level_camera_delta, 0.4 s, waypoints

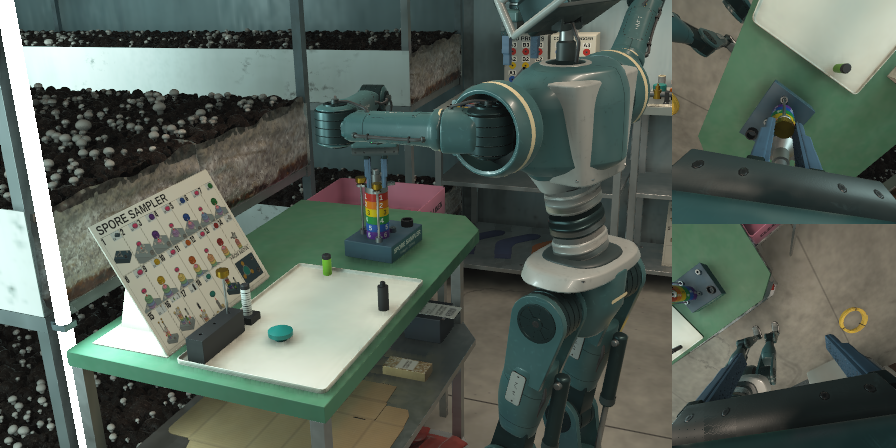R 454 337 2135, 0 100 0, 72 0 70, 110. L 67 590 1936, 0 100 0, -99 0 12, 25. Base. Camera 1653, -2 34 94, 100 6 0

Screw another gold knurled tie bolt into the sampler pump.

R500500500 L500500500500499500506 B500500500
